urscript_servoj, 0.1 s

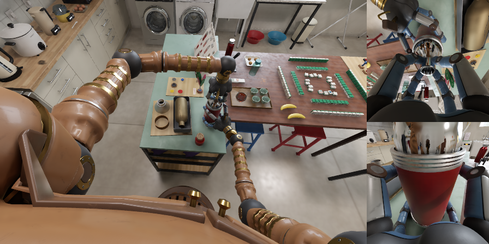R joints 21 5 -31 69 102 -33 28, 752 -3 89, 74 66 -15, 39 -60 -70, 145, tips 0 -85 179, 78 4 179, 5 80 179, -81 -4 179. L joints 22 74 -97 89 61 -78 26, 749 -6 262, 23 0 -97, -68 72 -16, 34, tips 0 28 178, 28 0 179, 0 -26 178, -28 1 178. Torso joints 553. Base. Head 16 59. Camera 103 19 981, 48 14 -86, 28 -96 0
servoj([0.3586, 0.0941, -0.5343, 1.2075, 1.7879, -0.5713, 0.4880]) # right
rq_move(65) # right
set_thumb([0.000, -0.085, 0.179]) # right
set_index([0.078, 0.004, 0.179]) # right
set_middle([0.005, 0.080, 0.179]) # right
set_ring([-0.081, -0.004, 0.179]) # right
servoj([0.3753, 1.2949, -1.6978, 1.5450, 1.0652, -1.3621, 0.4474]) # left
rq_move(210) # left
set_thumb([0.000, 0.028, 0.178]) # left
set_index([0.028, 0.000, 0.179]) # left
set_middle([0.000, -0.026, 0.178]) # left
set_ring([-0.028, 0.001, 0.178]) # left
set_torso([0.553])
set_base([0.000, 0.000, 0.0000])
set_head([0.2869, 1.0360])

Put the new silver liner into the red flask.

servoj([0.3574, 0.0931, -0.5317, 1.2050, 1.8082, -0.5758, 0.4666]) # right
rq_move(85) # right
set_thumb([0.002, -0.069, 0.180]) # right
set_index([0.052, -0.015, 0.176]) # right
set_middle([-0.015, 0.054, 0.176]) # right
set_ring([-0.055, 0.015, 0.176]) # right
servoj([0.3744, 1.2812, -1.7118, 1.5349, 1.0488, -1.3436, 0.4489]) # left
rq_move(229) # left
set_thumb([0.000, 0.008, 0.167]) # left
set_index([-0.003, 0.002, 0.161]) # left
set_middle([-0.003, 0.001, 0.163]) # left
set_ring([0.000, -0.001, 0.162]) # left
set_torso([0.552])
set_base([0.000, 0.000, 0.0001])
